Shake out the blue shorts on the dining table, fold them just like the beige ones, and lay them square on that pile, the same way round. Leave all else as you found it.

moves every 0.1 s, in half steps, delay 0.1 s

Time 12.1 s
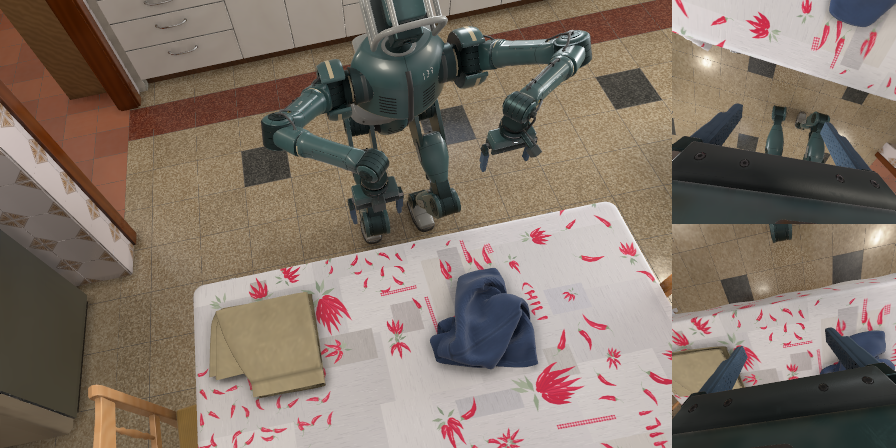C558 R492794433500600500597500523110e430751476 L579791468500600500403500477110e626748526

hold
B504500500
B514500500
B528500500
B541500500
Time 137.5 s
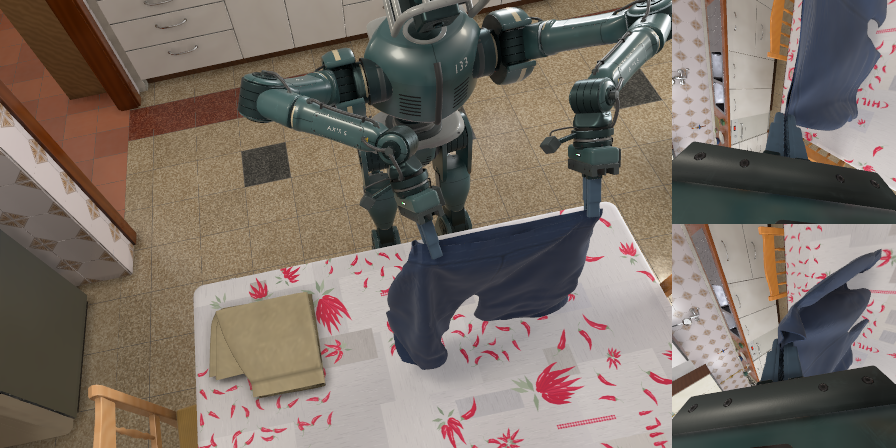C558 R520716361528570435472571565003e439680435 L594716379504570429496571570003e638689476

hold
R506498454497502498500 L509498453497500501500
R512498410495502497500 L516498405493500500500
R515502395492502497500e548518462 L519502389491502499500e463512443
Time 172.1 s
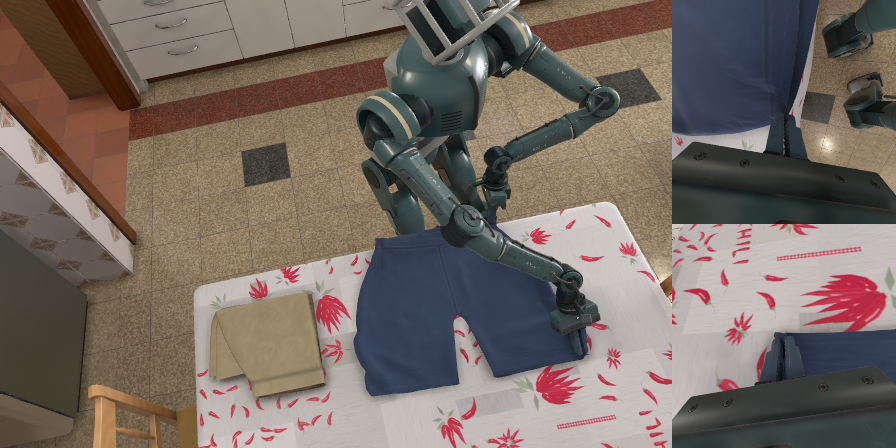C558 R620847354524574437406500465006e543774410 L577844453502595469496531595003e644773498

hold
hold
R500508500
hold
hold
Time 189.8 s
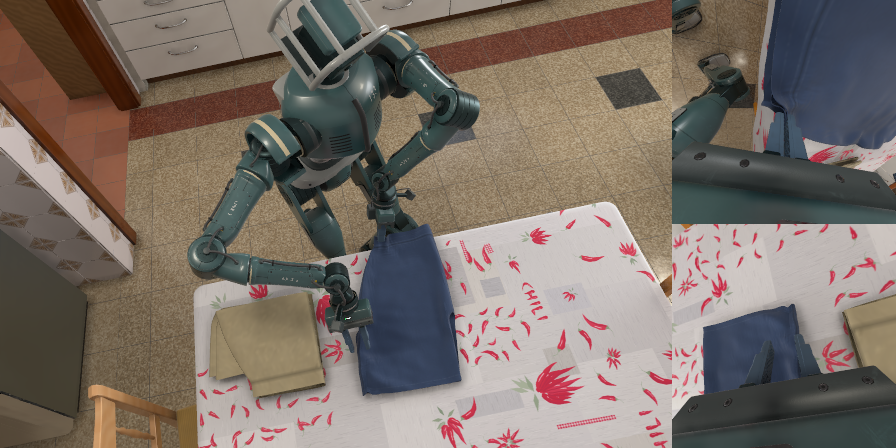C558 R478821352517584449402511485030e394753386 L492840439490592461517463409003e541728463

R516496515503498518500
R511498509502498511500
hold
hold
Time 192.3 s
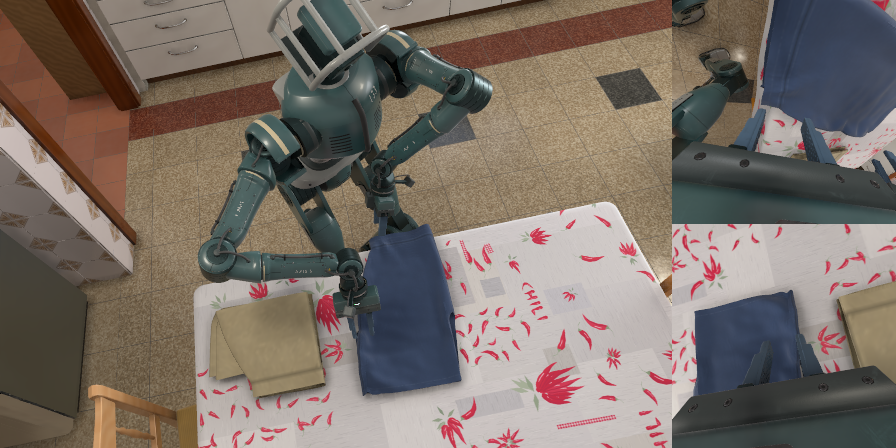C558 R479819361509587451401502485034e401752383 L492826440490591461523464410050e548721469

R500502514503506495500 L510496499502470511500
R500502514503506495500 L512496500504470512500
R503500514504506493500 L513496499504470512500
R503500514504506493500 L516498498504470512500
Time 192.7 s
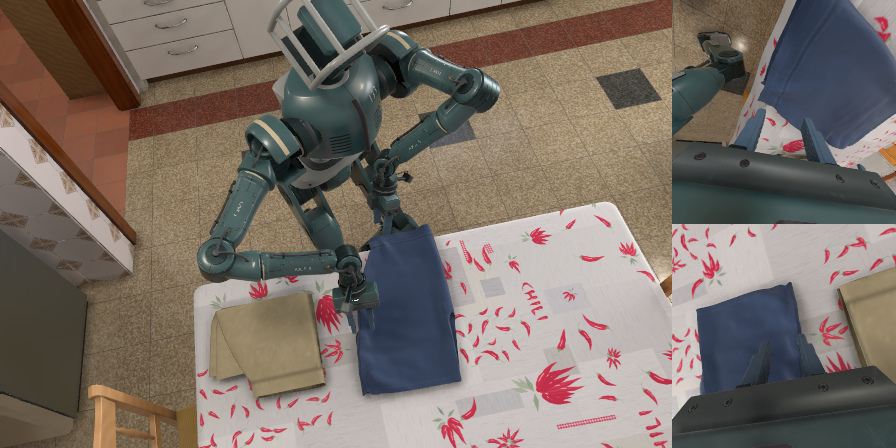C558 R479819364511588453401506489036e400753384 L494825440490592461545469416050e554723471

R503502514503504495500 L520498499503470514500
R505504515504504493503 L520498499503470514500
R505502515504506493500 L522498500504468512500
R505502515504506493500 L522498500504468512500
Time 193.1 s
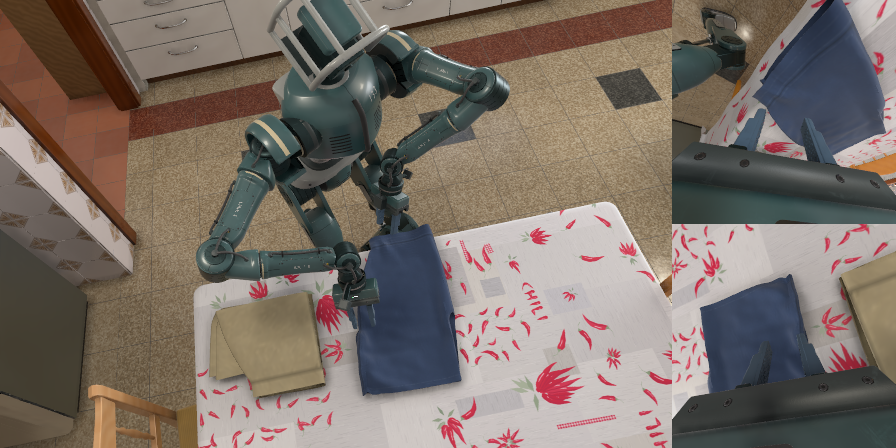C558 R480819367514588455401511493036e399753384 L498825440490591461566477429050e560726475

R506502516504506493500 L522498500503468514500
R505502518503506495500 L524498499503468514500
R505502518503506495500 L523498498504468512500
R507502519504506493500 L522498500504466512500
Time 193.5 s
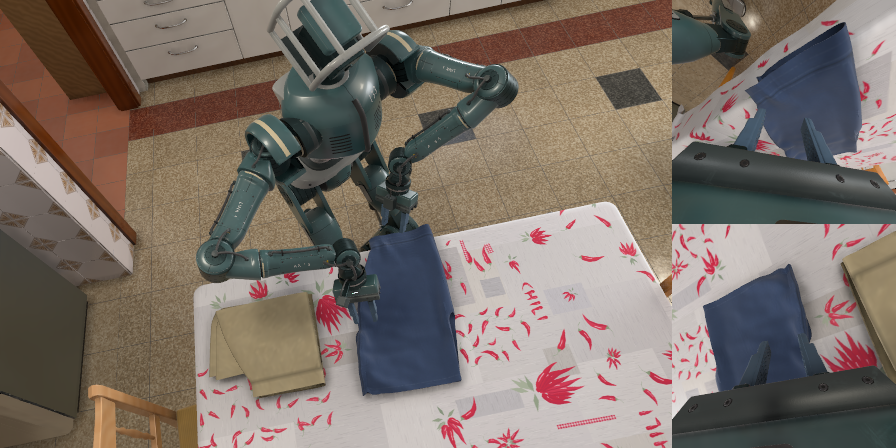C558 R481820371516589457401516498039e399754384 L503825440490591461584486447050e567730480

R507502519505506492503 L521500501503466514500
R507502519504506493500 L519500503503468514500
R508504522504506493500 L521500501503466514500
R511504524505508492500 L521500501505466515500
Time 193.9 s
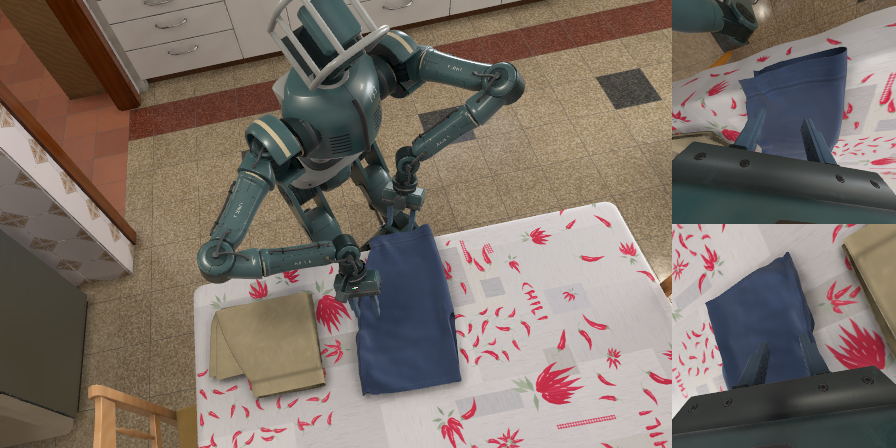C558 R483820375518590459402522503042e400755384 L508824440490592461595497470050e573733485

R513502525504508491500 L521500501505466515500
R513502525504506491503 L522500502504466512500
R514504526505506492500 L522500502504466512500
R515504524505508492500e515500495 L522500502505466515500
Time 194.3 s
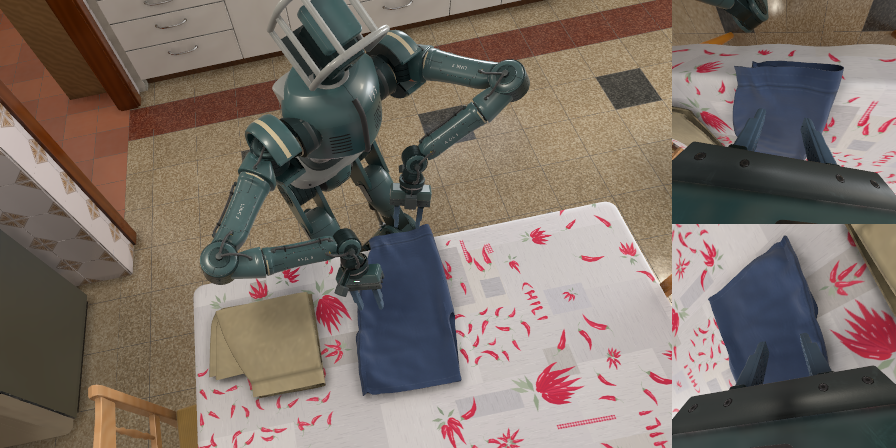C558 R485821380522589461404528510045e401756383 L513824440491592461600508496050e578737491

R517502525504508493500 L522500502505466515500
R516502527504506493500 L522500502503468514500
R516504527505506492500 L521500501503468514500
R517504525505506492504 L519500503503466514500
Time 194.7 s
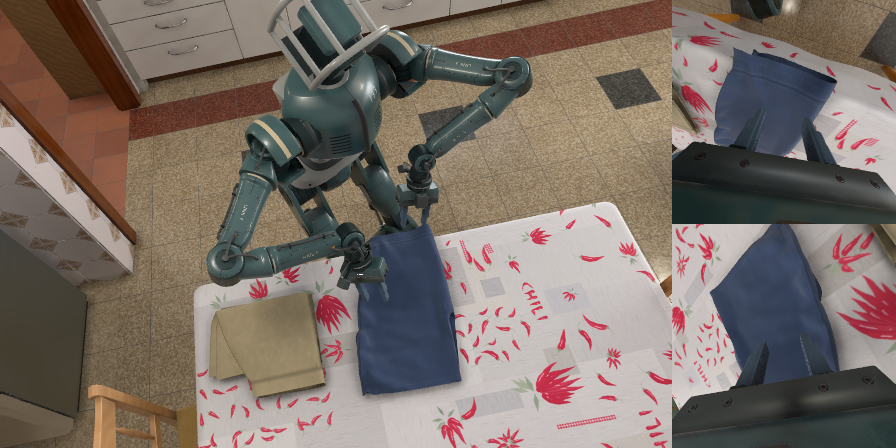C558 R489822386525590463407533516045e405757382 L518824441490592461596519522050e582740497

R518504528504506493500 L519500503504468512500
R516504527504506493504 L519500503504468512500
R515502524505508492500 L518500502503468514500
R515502524505506492500 L517500504501468513500
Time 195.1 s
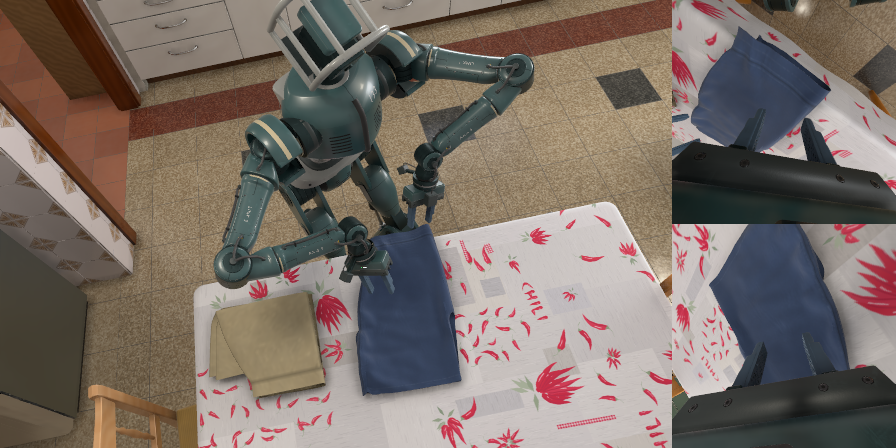C558 R493823392529589465410538522050e408759382 L523824442491592461584528546050e585743502

R515504524504506493500 L517500504501468510500
R515502524503506495500 L516498501497468508500
R515502524503506495500 L516498501495468508500
R515504524504504493500 L515502503495468508500
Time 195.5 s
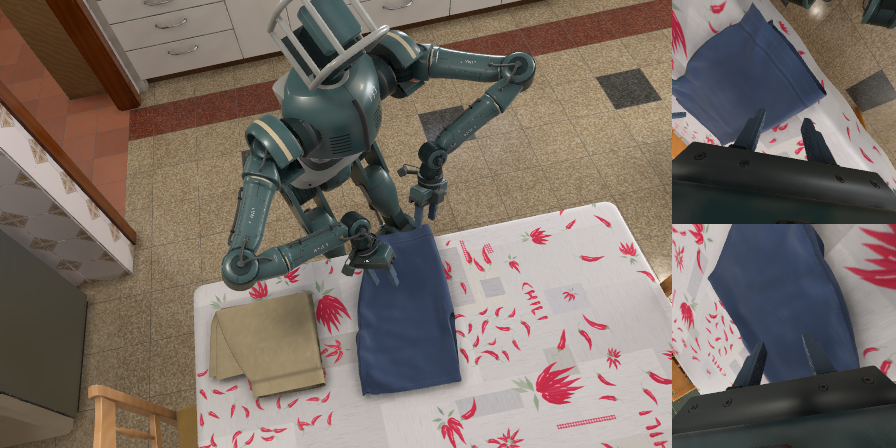C558 R496823397532589467413541528050e412761381 L527824442493591459568535565050e587747508

R515504521504504493500 L516502501496468507500
R515502521503506495500 L516500501496470507500
R515504521503506495500 L515500503497470508500
R516504522503504495500 L513502501497470508500
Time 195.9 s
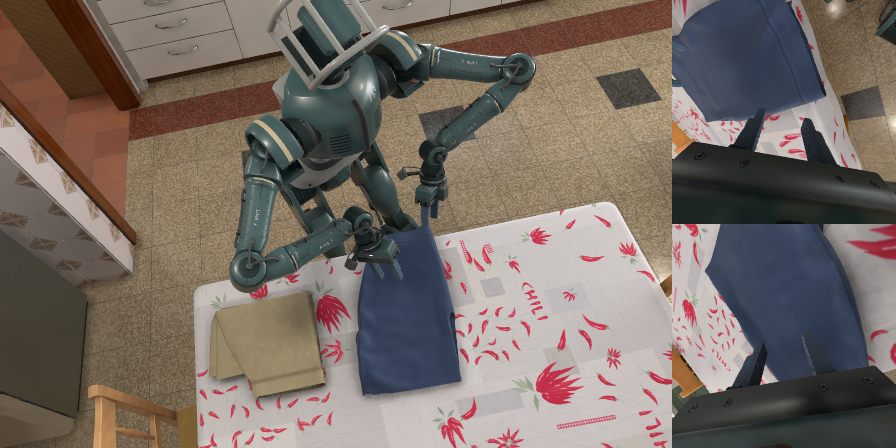C558 R499824402534588468416544532050e417763381 L530825443498589454548541578050e588752512

R515502521503504495500 L513502501496472507500
R513502520503504495503e522504500 L515502503496472507503
R515502521503504495500 L514502504496472507500
R516502520502504494500 L512502503496472507500
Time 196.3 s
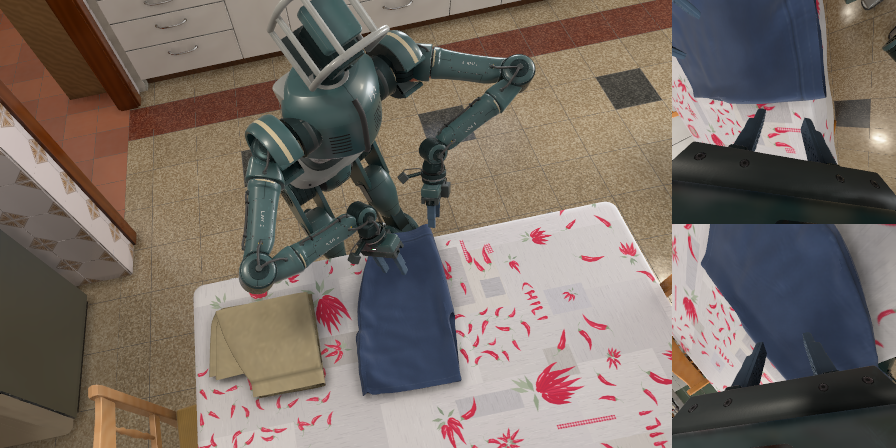C558 R503824407537588469419547536053e421765381 L533825443504587452527546585053e589756515

R516504520503504495500 L512502503497472508500
R513504520503504495500 L513502501498472506500
R514502519503504495500 L511502502497474505500
R514502519503504495500 L511502502496474507500
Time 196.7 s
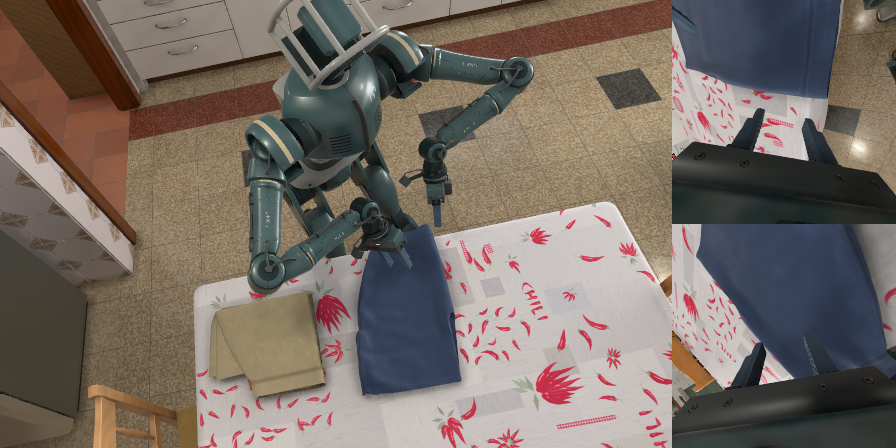C558 R506825412539587469423549540053e426768381 L536825444510586451505549587053e589759516

R514504519503504495500 L512502503496474507500
R514504519503504495500 L511502502497474505500
R514502519503504495500 L509502504498474506500e498506496
R514502519503504495500 L509502504498474506500
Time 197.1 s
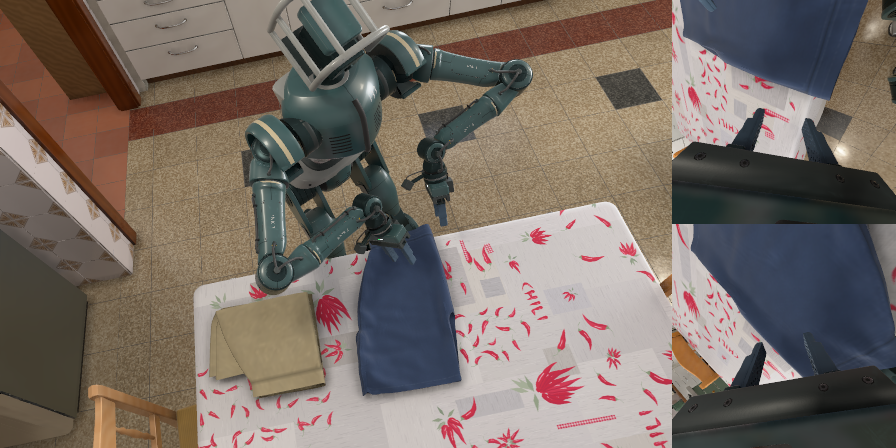C558 R509826416542586470426551544053e430771382 L539826445516585451486552584053e588763517

R514502519503504495500 L509504504496474507500
R514502519502504497500 L509504504496476507500
R509502513 L506502502498486503500
L502500501
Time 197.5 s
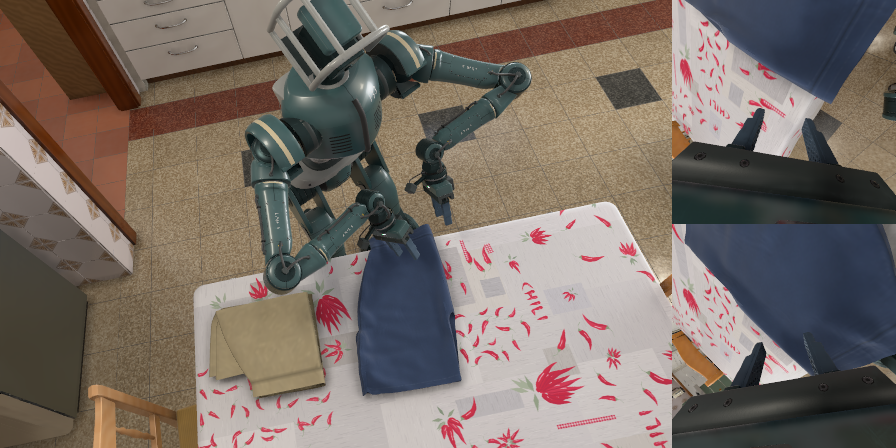C558 R512826420544585471429553547053e435773383 L541826446521585452467553578053e588765518

hold
hold
hold
B499504494
B496509483
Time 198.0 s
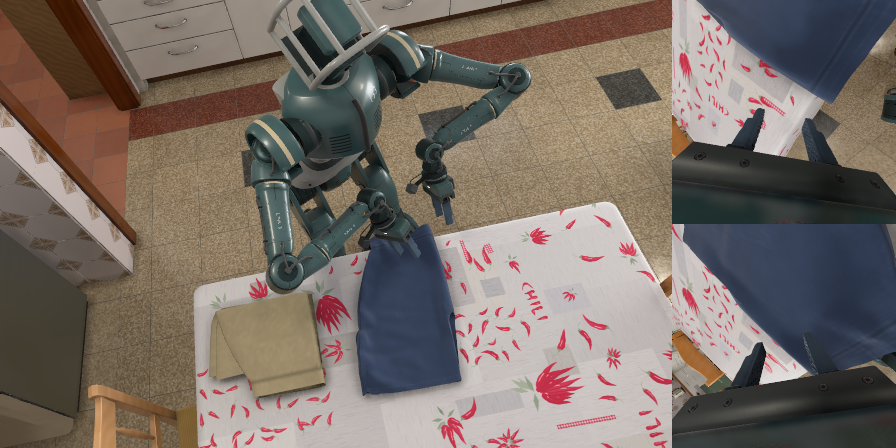C558 R513826421544585471429553547053e435773383 L541826446522585452465553578053e588765518

B493516470
B490522459
B488527450
B487530442
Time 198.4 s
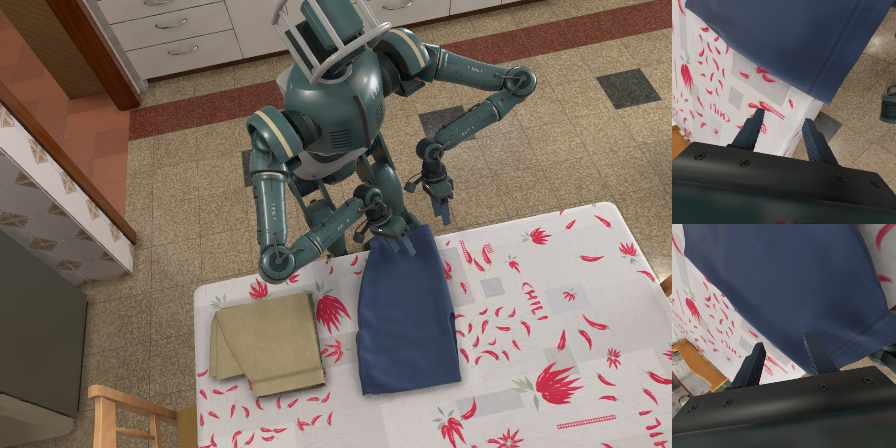C558 R508826423541585467433553553053e428773392 L539826446518585450472553580053e592765513

L500500500 B487533437
B486535435
R500500500500502500500 B486535434
R500500500 B486534436
